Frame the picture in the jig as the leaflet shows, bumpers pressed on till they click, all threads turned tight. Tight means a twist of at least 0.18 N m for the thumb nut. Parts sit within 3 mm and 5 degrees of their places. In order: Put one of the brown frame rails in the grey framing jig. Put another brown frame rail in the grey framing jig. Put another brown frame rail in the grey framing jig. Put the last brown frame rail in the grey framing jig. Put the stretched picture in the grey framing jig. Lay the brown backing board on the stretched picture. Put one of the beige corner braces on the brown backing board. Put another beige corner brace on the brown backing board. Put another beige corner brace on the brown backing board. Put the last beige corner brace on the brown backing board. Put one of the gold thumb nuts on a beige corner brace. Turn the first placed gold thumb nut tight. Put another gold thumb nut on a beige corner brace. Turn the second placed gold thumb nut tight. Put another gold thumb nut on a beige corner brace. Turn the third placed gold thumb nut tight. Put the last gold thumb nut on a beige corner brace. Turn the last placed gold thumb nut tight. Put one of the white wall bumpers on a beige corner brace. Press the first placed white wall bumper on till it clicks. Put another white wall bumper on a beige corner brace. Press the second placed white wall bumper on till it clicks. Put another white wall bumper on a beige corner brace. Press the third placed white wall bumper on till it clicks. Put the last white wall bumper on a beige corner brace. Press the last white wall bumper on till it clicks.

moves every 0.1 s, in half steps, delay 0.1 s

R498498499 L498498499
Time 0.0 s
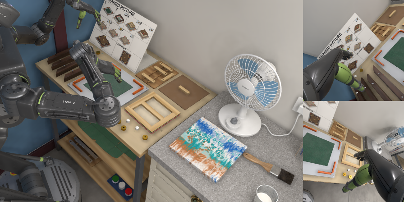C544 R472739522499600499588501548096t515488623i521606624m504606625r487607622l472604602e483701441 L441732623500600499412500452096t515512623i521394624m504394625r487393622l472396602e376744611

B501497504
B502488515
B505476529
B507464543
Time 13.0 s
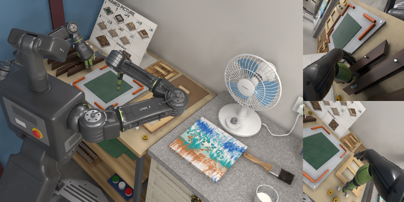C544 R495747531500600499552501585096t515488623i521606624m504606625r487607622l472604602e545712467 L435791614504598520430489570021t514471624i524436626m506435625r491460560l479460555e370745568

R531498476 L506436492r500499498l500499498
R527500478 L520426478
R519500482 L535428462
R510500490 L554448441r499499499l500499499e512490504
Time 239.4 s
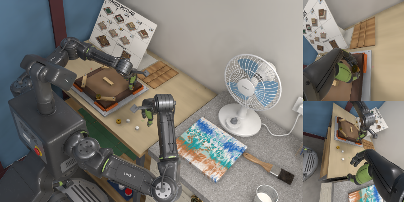C544 R520748476500600499472501596031t515524624i523570625m506570625r490541566l479539559e536737390 L502781564501600500484500401022t515473625i523436626m506436626r490460566l479461559e426734573

L497498500500526500500t500500499i500506500m500501500
L497498500500566500500t500498500i500502500m500503499
L496498499499592502500t500492499i500503499m500504498r500500499l500500499
L496498499499604502500t500487497i499504498m500506497r500500497l500500497
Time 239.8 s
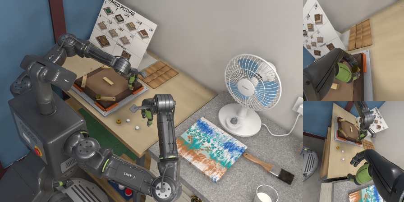C544 R520747476500600499472501596031t515524624i523570625m506570625r490541566l479539559e536738390 L502781564500600500451500413019t516472625i524439626m507438626r490460566l479461559e419731576

L496500499500606500500t499485496i499506497m499507497
L497498500498602499500r500500497l501499497
L496498502498598499500t499487496r500500497
L498498503500592497500m500507497l501499498e467520510
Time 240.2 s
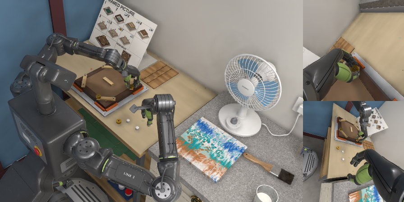C544 R520747476500600499472501596031t515524624i523570625m506570625r490541566l479539559e536738390 L502781564499600499408499462017t516471624i524439625m506438626r490460562l479460556e408735580

L498498503500588497500r500500497l500500498
L498498503498586499500
L500498503498588499500t498488496i499507498r500499497l500500498
Re500498500 L500498503498588499500e543546491
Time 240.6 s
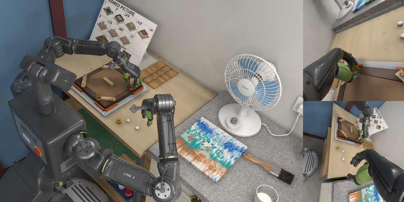C544 R520747476500600499473501596031t515524624i523570625m506570625r490541566l479539559e536738390 L502781564499600500404499526017t518471624i524439625m506438625r490460559l479460553e404740582

L499498502498594499500
L497498500500602500500t495487496m500505498r499499498l500499499
L498496499500594500500
L497496498497572500500e570488469
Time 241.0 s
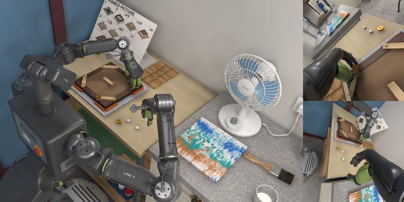C544 R520748476500600499472501596031t515524624i523570625m506570625r490541566l479539559e536738390 L502781565499600500443499582016t518470624i524438626m506440625r490458557l479459552e417747578

L495496496498544499500
L496496499500520500500
Lt494488497i498509497m501503499r500499499l500499499
hold
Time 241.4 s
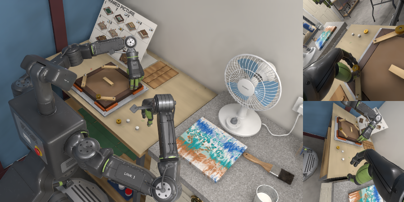C544 R520748476500600499472501596031t515524624i523570625m506570625r490541566l479539559e536738391 L502781564499600499468501595016t518470624i524438626m505440625r490458556l478459551e427745573

Lt494489497
L496496499500494500500t497495499i499504499m500501500
L496496499500482500500t500500499i501500500m499500500r500501500l500501501
L496496499500470500500t500502500i500498500m500498500
